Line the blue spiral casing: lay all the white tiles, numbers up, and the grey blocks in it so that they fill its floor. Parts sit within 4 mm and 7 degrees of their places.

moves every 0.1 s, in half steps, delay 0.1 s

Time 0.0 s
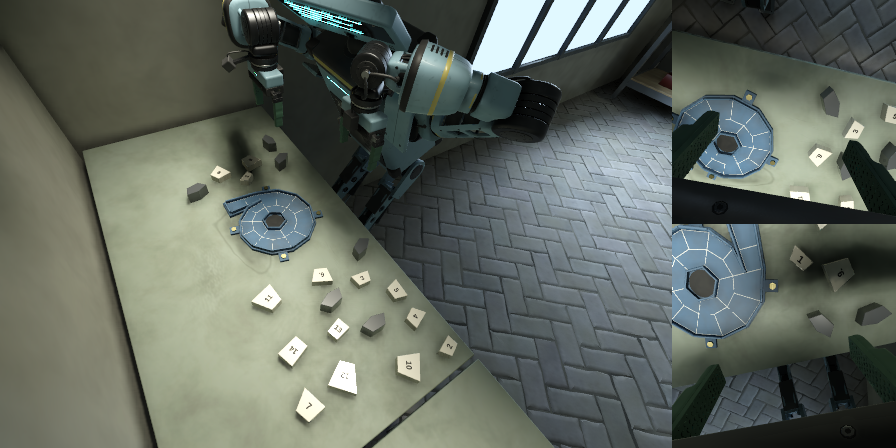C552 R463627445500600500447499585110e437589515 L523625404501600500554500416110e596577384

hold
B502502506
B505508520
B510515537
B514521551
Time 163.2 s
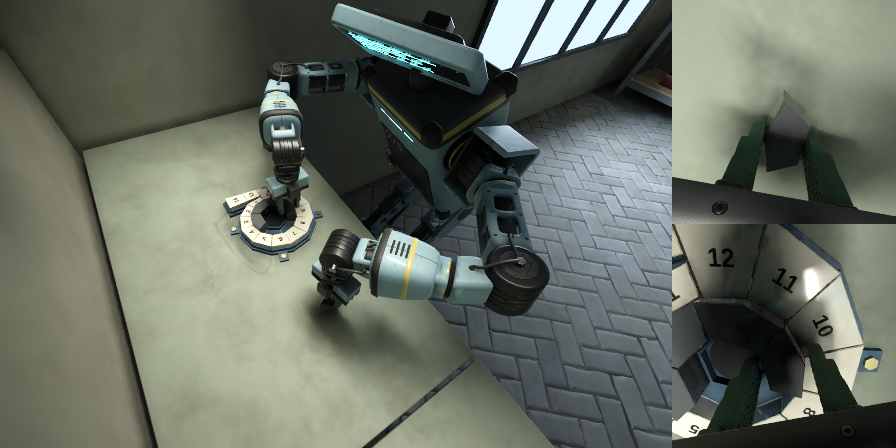C552 R478683409500600500584500555043e469622485 L512686335500600500572500430034e585617315

R495460521500498500509e495470521 L492436519500524500500
R486472546 L482430534499546502500
R478488572500496500500 L473436550499566502500
R471498596500494500500 L467458562498582499500e452476518
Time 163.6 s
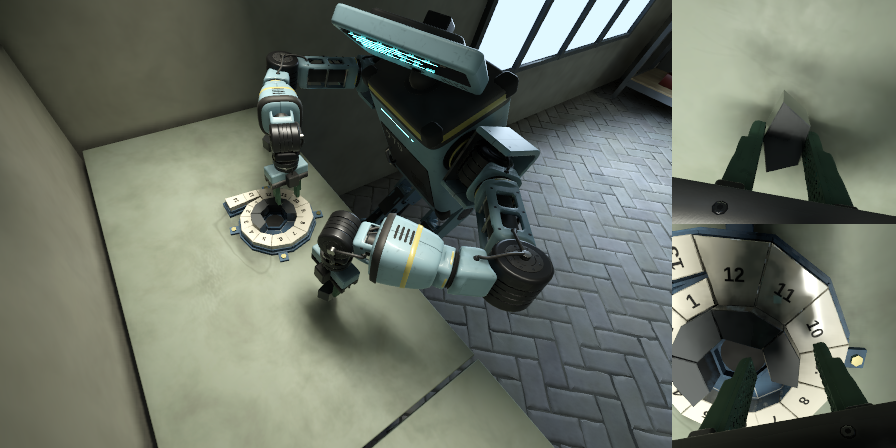C552 R476675414499600500583500555052e468617490 L510674339499600500556500417034e583612316

R467498608500492500500 L464476567498590499500e444480522
R466502614501492498500 L463490569500594500500e443488524
R467502616501494498500 L464498567500594500500
R466498614500494500500 L461496568499594502500
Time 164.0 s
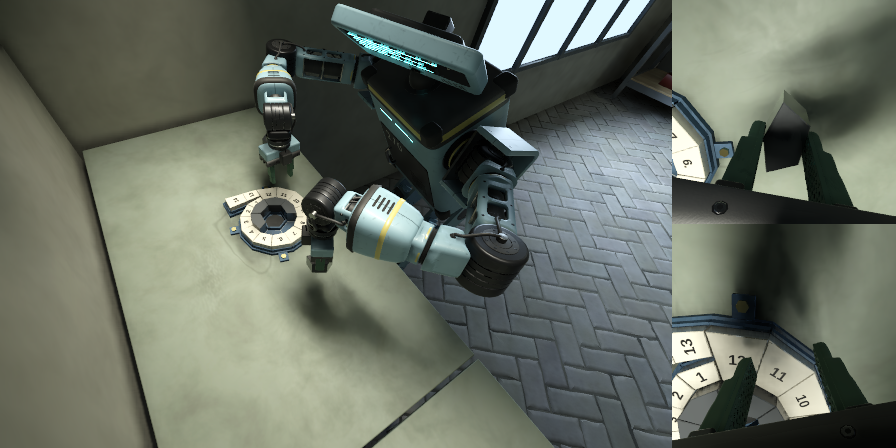C552 R468675440500600500580500560052e466617520 L500667356500600500483500401034e568608322

R467500616500492500500 L463500569499594502500
R464500616502492501500e532500609 L463500569499594502500e443500534
R464500616502494501500e539500602 L463500569499596502500e447496539
R466504614501494498500e546504599 L463498569499596502500e444498539
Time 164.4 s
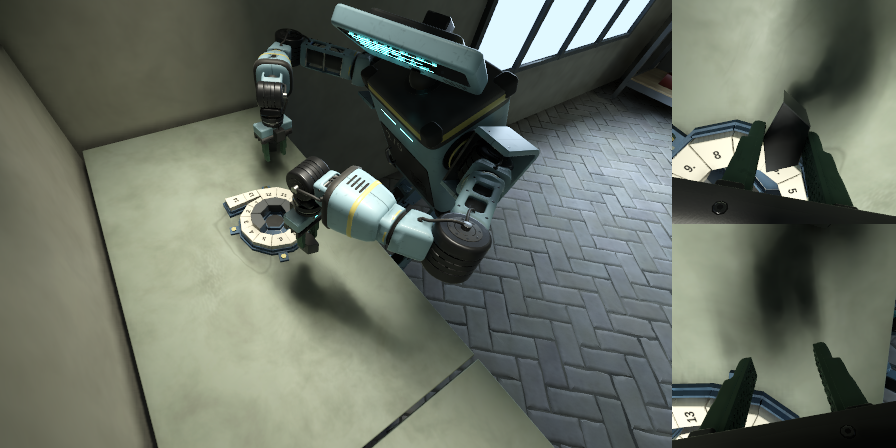C552 R462675462500600500577501564052e470618539 L493668369500600500429500430034e558609328

R468510611501494498500 L463498569500594500500e447504542
R472516597502494501500 L464502567500594500500e448510544
R479522577502494501500 L465506566499592502500e448512547
R486520549 L468512558501580503500e460510541
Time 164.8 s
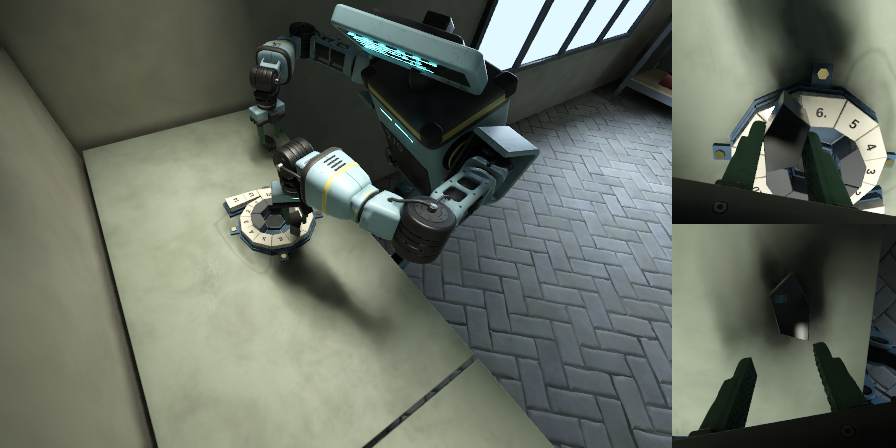C552 R454678488500600500573500568052e483621562 L483668386500600500400500505034e543611340

R491512523 L476518546502564501500e466512535
R495504507 L484514528500542500500
L495514511500520500500
L497500505
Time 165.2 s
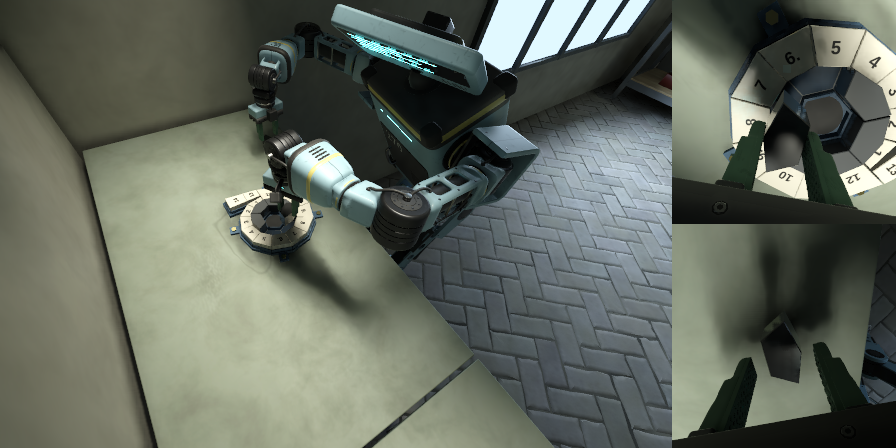C552 R453680493500600500573500569052e484622564 L479672395500600500410500544034e538613345

R500500500
L500498500500500500500
hold
hold
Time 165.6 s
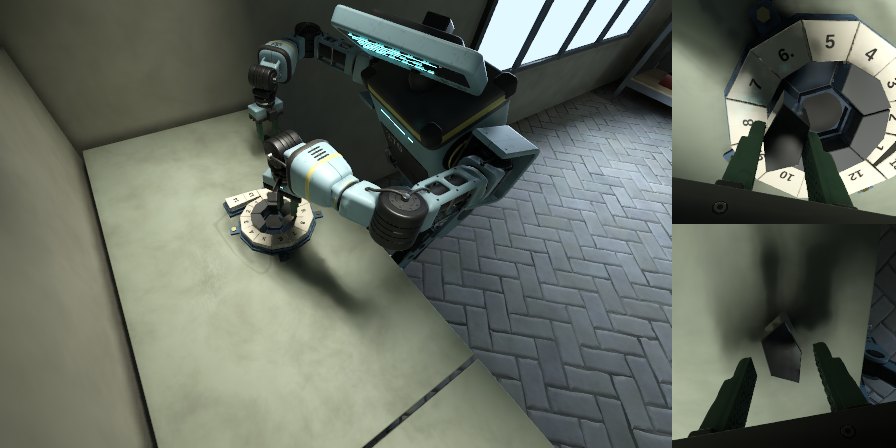C552 R452680493500600500573500569052e484622564 L479672395500600500411500546034e538613345

R501502498 L499500497
R501506498 L498502496500502500500
R500512500 L498506496
R500518500 L498506499
R501520498 L498510499
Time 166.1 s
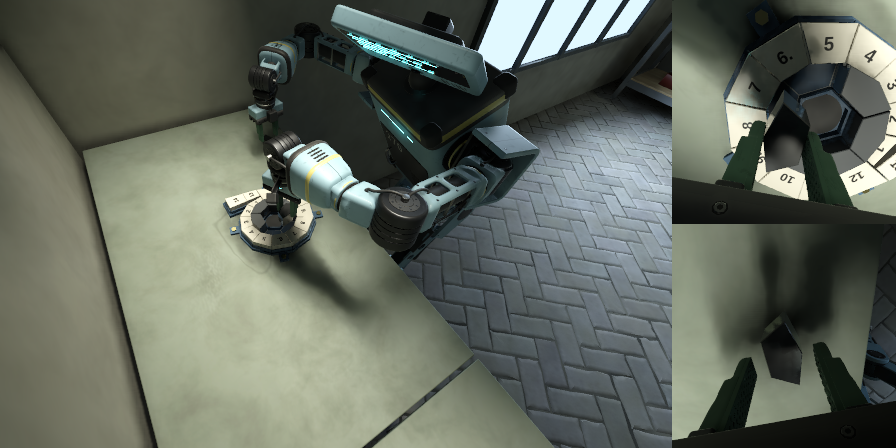C552 R453682493500600500573500569052e484622563 L478673394500600500412500547034e538614345

R500518500 L500514500
R500512500 L500518500
R500508500 L500520500
L502522501
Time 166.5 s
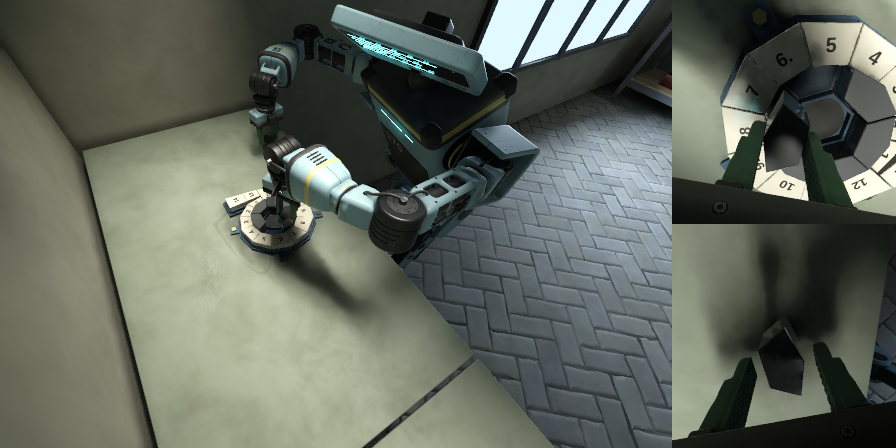C552 R453685493500600500573500569052e484623563 L478676394500600500412500547034e538616345

L502524501
L502522501500498500500
L502520501
L502516501
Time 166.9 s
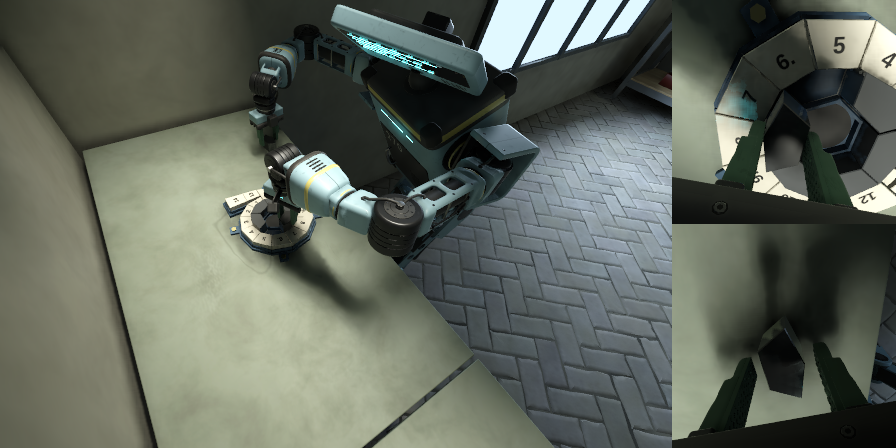C552 R453686493500600500573500569052e484623563 L478681394500600500411500546034e537618345

L501514503
L499508502
hold
hold
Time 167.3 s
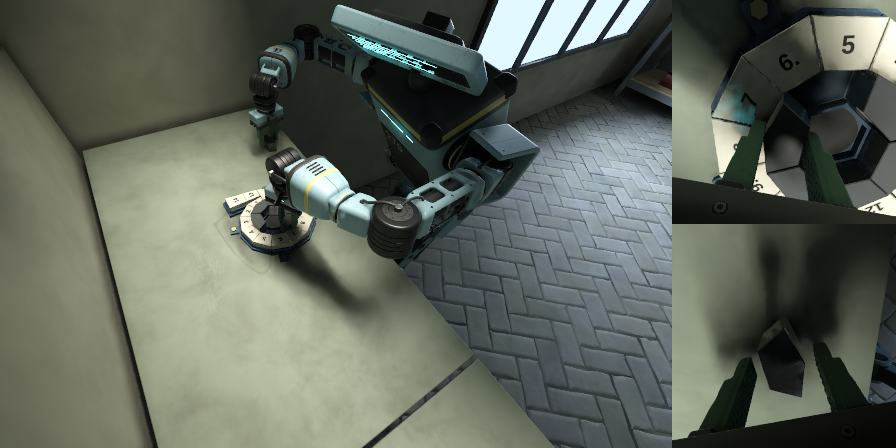C552 R453686493500600500573500569052e484623563 L479684394501600500411500546034e537620345

R500500500500500500460 L499500502500500500510
R500502500500500500460 L499500502500500500509
R500502500500500500460
R500500500500500500466
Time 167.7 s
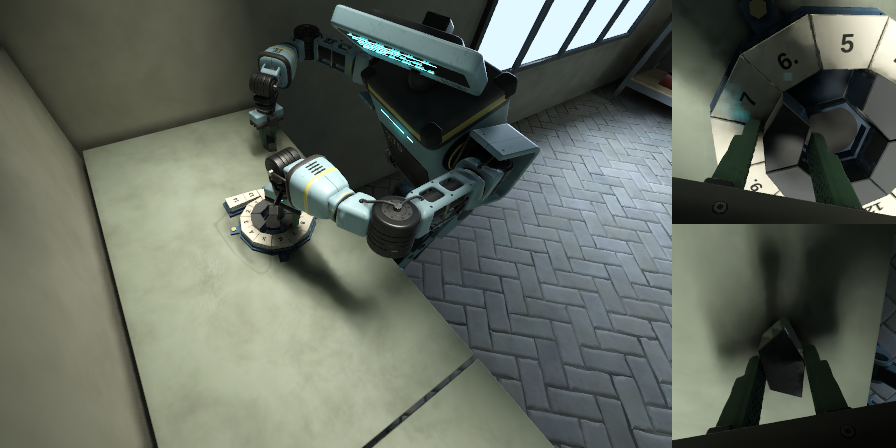C552 R453686493500600500573500569034e484623563 L479684395501600500411501546043e537620345

hold
hold
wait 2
R500492500 L500490500e504488498
R501478498500502500500 L501478498e504482498
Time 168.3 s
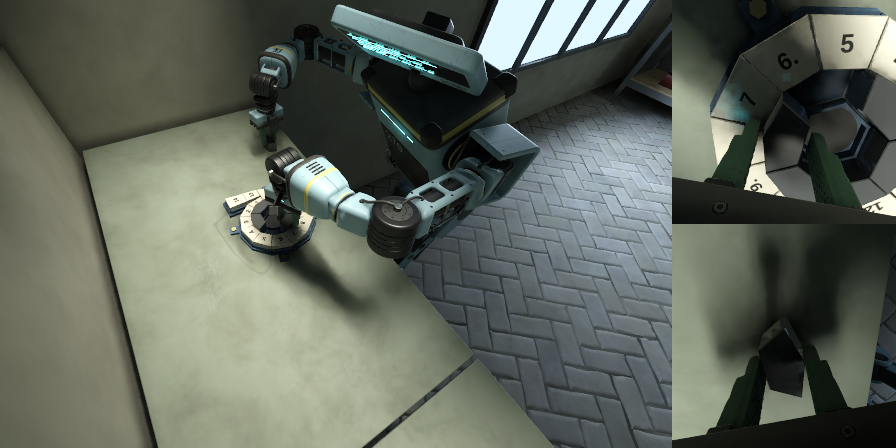C552 R453685493500600500573500569034e484623563 L479683395501600500411500546043e537619345

R502456487500508500500 L508462496e506480495
R505438472500518500500 L522458493500500500540e516476484
R509430441500536500500 L544468482500500500540
R514436412500554500500 L569486470500500500540
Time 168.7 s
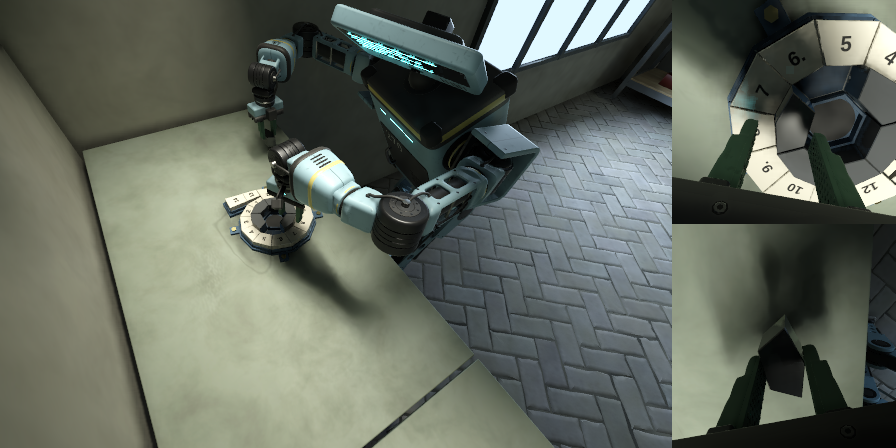C552 R454673486500600500582500557034e480619558 L484675393500600500411500546061e541614341

R516458392500566500500e451472416 L592496461500500500540
R515480382498574499500e453476405 L603500456500500500535
R517494379498576499500e457484396 L594502462
R519498380500576500500e465486391 L576502470
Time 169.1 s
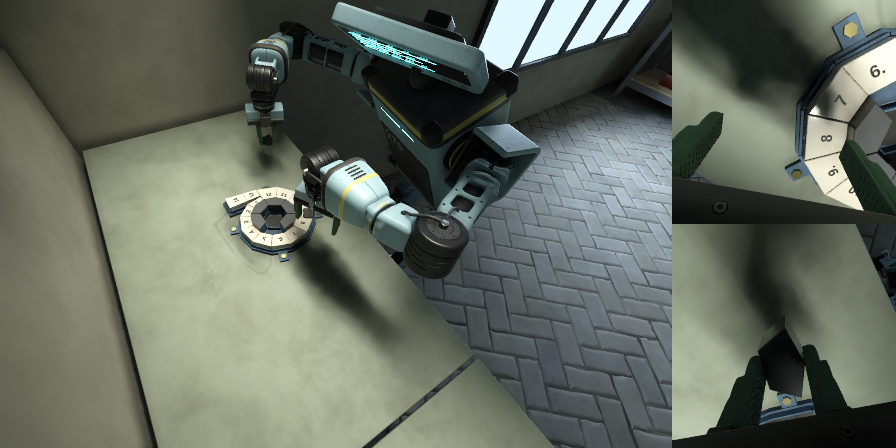C552 R457668464500600500599500513034e472615543 L502675385499600500411500546110e553613330

R518498381500576500500 L550500481
R516498380497576501500 L523498491
R517502379498578499500 L509504497
R518498381500578500500
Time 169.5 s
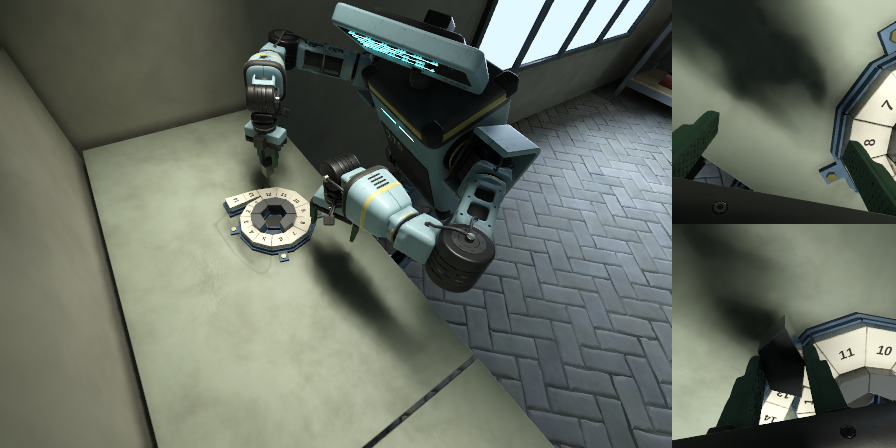C552 R461668438500600500590500456034e466613518 L511675382500600500411500546110e562613324

R518498381500576500500e510490386
R518500381499576502500e519490383
R517502383499576502500e528498384
R516504385500574500500e538504383
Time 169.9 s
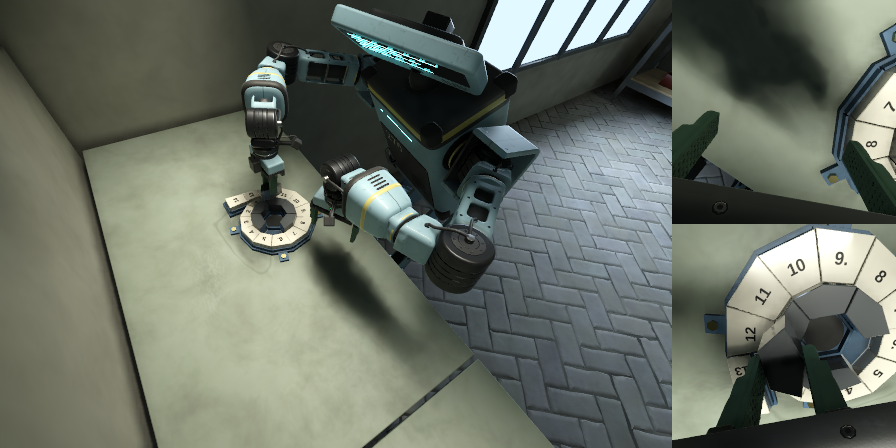C552 R465668411500600501551500414034e468611491 L511675382500600500411500546110e563614324

R513510400498564499500e540506402
R512518419500552500500
R505512450499534502500
R503508478499516502500
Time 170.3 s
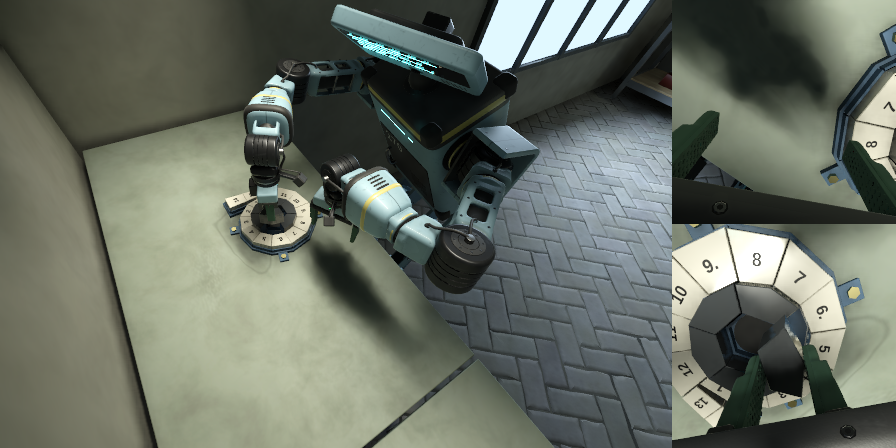C552 R468670391500600501509501400034e477613468 L511675381500600500411500546110e563614324

hold
R498500499
R497498501
hold
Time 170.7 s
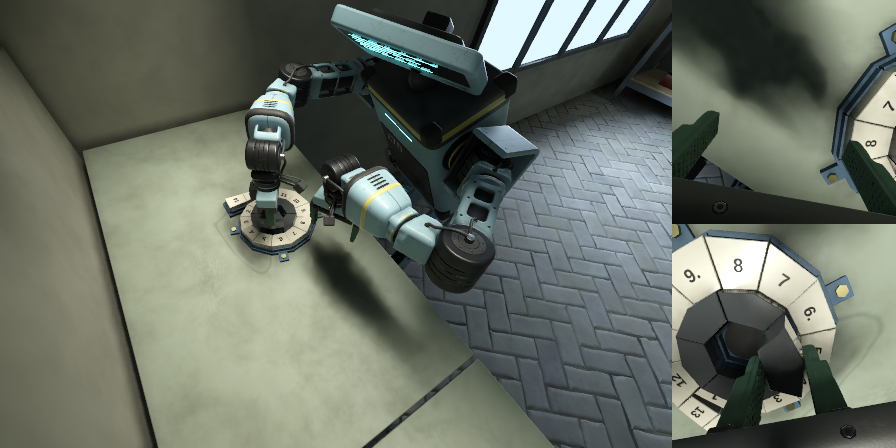C552 R468671389500600500505500400034e479614465 L511675382500600500411500546110e563614324

hold
R498500499
hold
R499502497500498500500
R499504497
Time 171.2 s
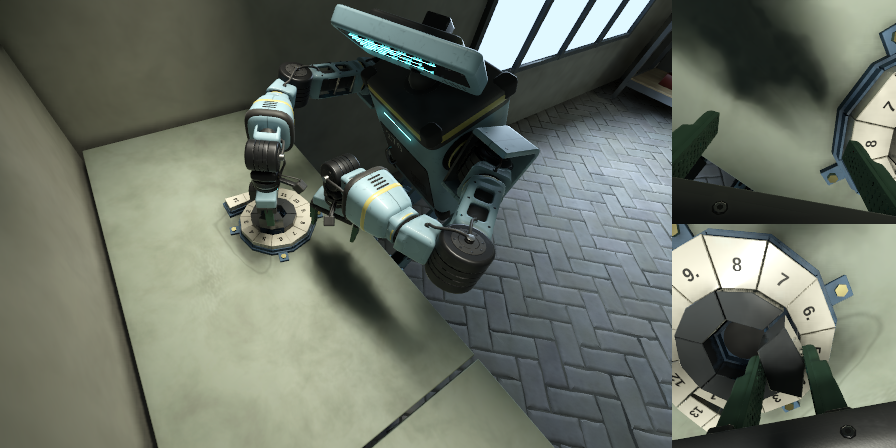C552 R468671389500600500505500400034e479614465 L511675382500600500411500546110e563614324

R500510500
R500514500
R499518502
R501520503
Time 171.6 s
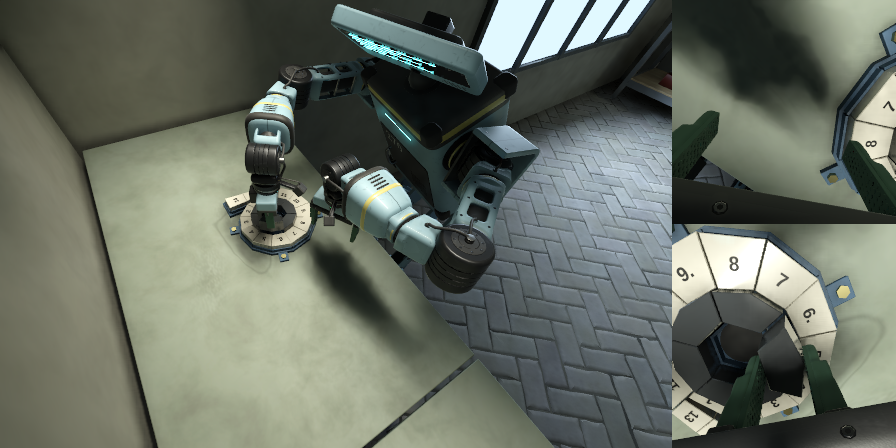C552 R468674389500600500505500400034e479615465 L511675382500600500411500546110e563614324

R501522503
R501524503
R500524500
R500520500
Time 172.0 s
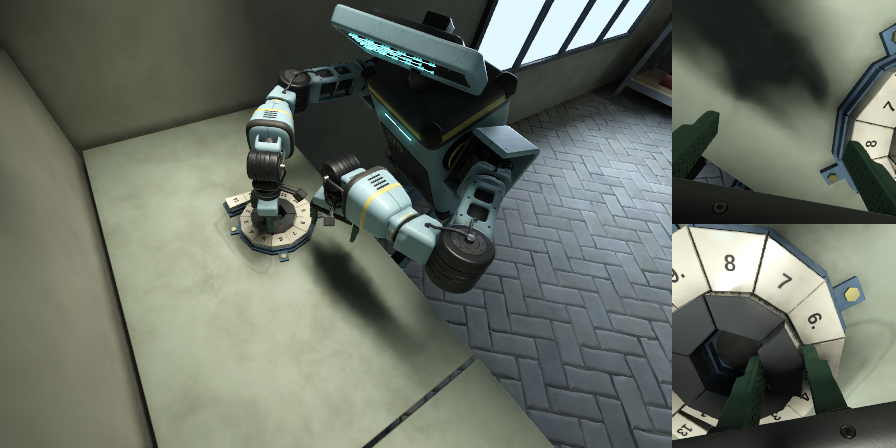C552 R468680389500600500505500400034e479619465 L511675382500600500411500546110e563614324

R500516500
R500510500500502500500
R500504500
hold
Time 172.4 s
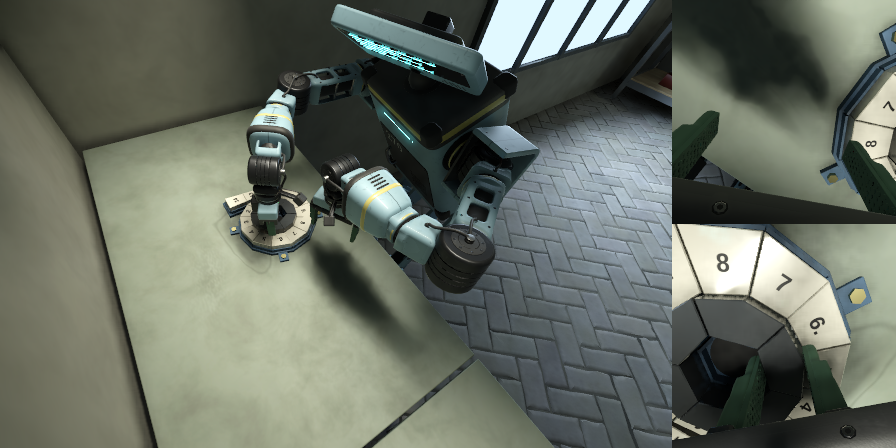C552 R468683389500600500505500400034e479620465 L511675382500600500411500546110e563614324

hold
R500500500500500500510
R500500500500500500509
hold
hold
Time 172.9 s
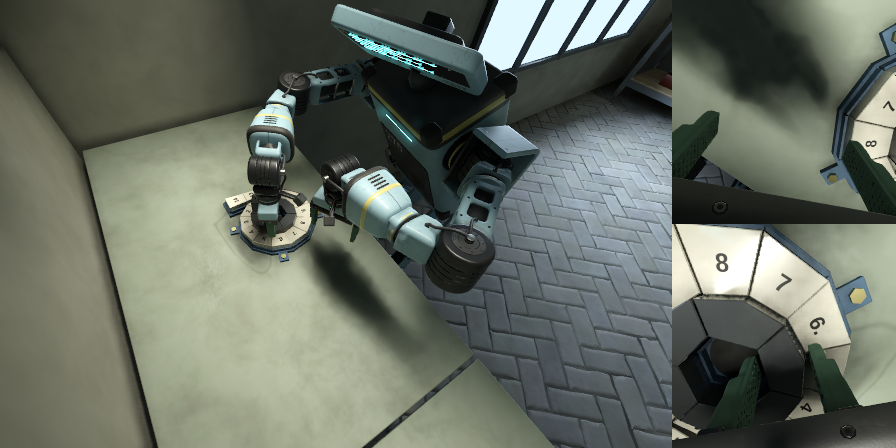C552 R468683389500600500505500400043e479620465 L511675382500600500411500546110e563614324

R500498500 L502498501
R500492500 L505490503
R502480501 L509478504
R505458506 L523458509
R513438513500500500540 L538442516
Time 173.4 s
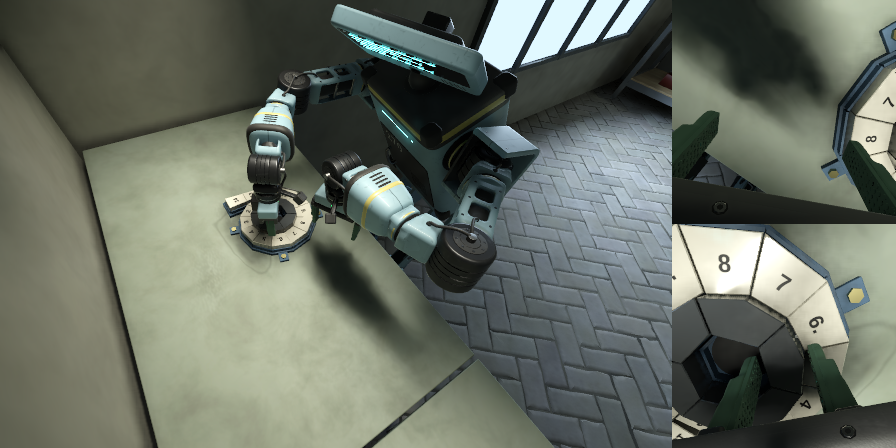C552 R468681389500600500505500400043e479619465 L512672382500600500411500546110e563613324

R531430533500500500540 L543440519e516460501
R552428555500500500540 L543446519
R570434574500500500540 L529466515498500499500
R583444591501500498531 L514488507
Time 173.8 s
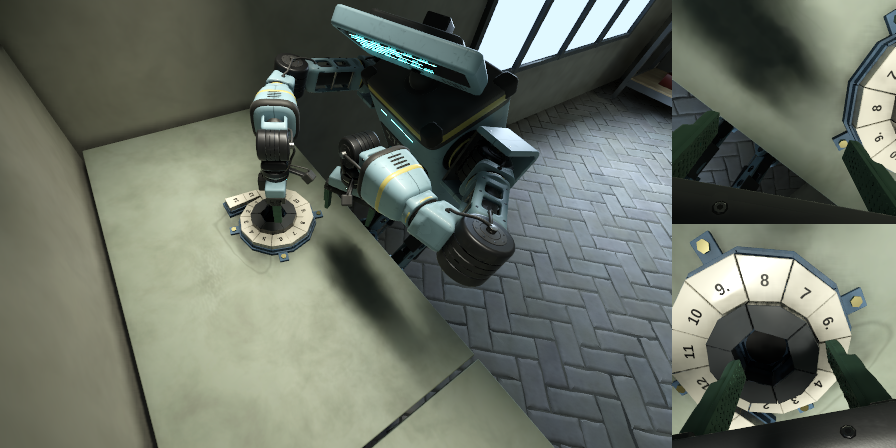C552 R477664398499600500505500400087e474607478 L522659386500600500411500546110e567605324

R589466597
R592486596 L500500500
R592498596e489478565
R590502595
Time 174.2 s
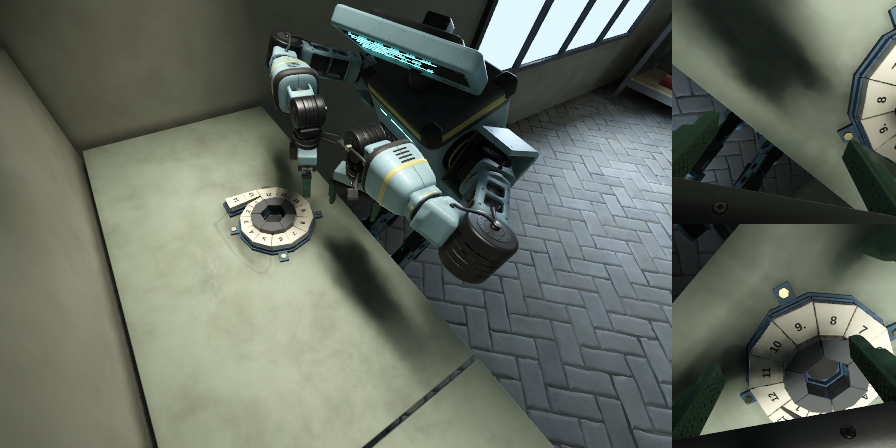C552 R496658419500600499505499400110e470601494 L523658387500600500411500546110e567604324

R578502585
R561502566
R540502541
R521502519500498500500
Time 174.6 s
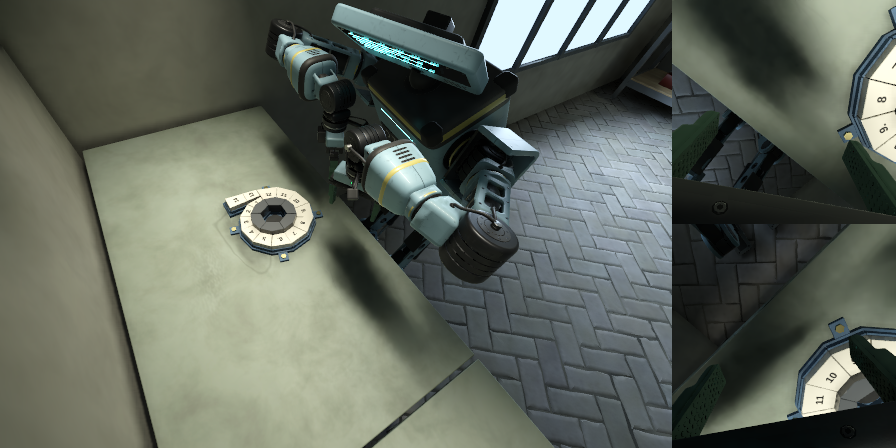C552 R511658436500600500505500400110e469599501 L523658387500600500411500546110e567604324

R508500506
hold
hold
hold
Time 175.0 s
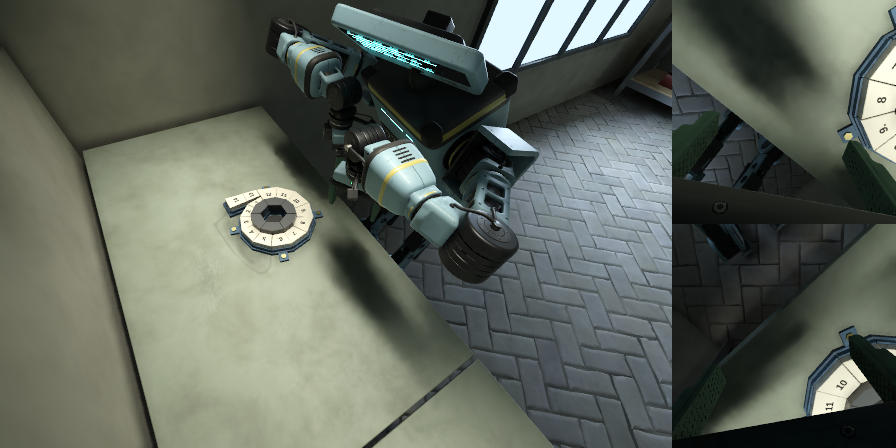C552 R513658437500600500505500400110e469599501 L523658387500600500411500546110e567604324

hold
hold
hold
hold
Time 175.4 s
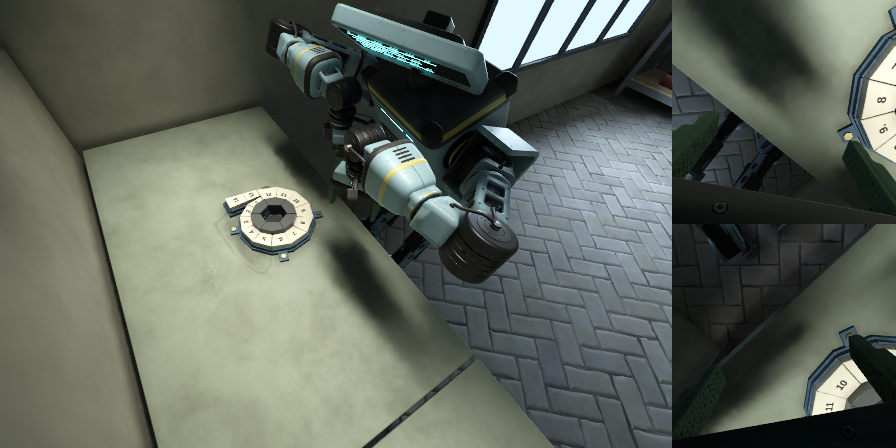C552 R513658437500600500505500400110e469599501 L523658387500600500411500546110e567604324

hold
hold
hold
hold
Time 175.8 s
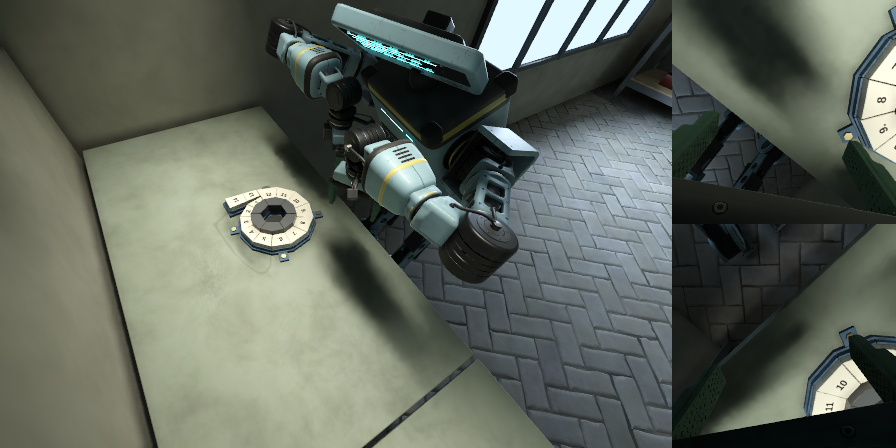C552 R513658437500600500505500400110e469599501 L523658387500600500411500546110e567604324

done
